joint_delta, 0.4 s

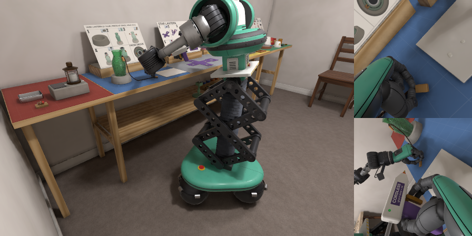R joints 31 45 -12 76 119 -103 20, 424 -247 889, -71 70 -4, 64 63 -45, 49, tips 15 15 124, 24 79 126, 7 79 126, -10 41 62, -21 39 56. L joints 64 27 -75 94 37 -58 36, 537 -26 753, 1 -1 -100, -84 55 -1, 0, tips 13 -39 108, 19 -50 109, 7 -45 63, -10 -43 56, -22 -42 51. Torso joints 204. Base. Camera -222 1031 1151, 41 -77 -49, -88 -47 0

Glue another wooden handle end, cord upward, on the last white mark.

R500500500501501500501485t501506500i500497500m500496499r500500499l500500500 L498502499502499501501500t505498495i500496495m500501504r500502505l501502504 B500500500
